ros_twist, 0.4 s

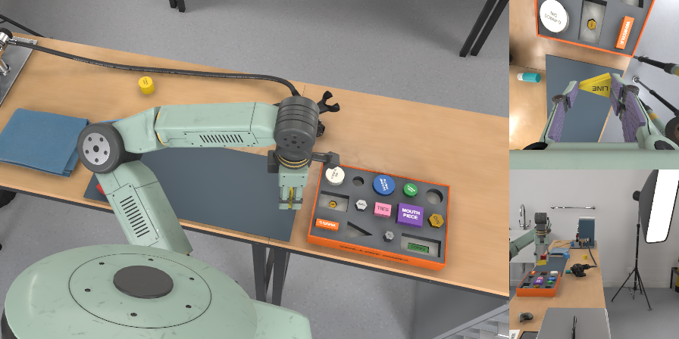R 510 -108 107, -1 0 -100, -98 -19 1, 53. Camera 88 -147 1000, 45 12 -89, 22 -98 -2

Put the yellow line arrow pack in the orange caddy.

twist: {linear: {x: -0.017, y: -0.064, z: 0.008}, angular: {x: 0.00, y: 0.00, z: -0.72}}
gripper: {position: 0.043}
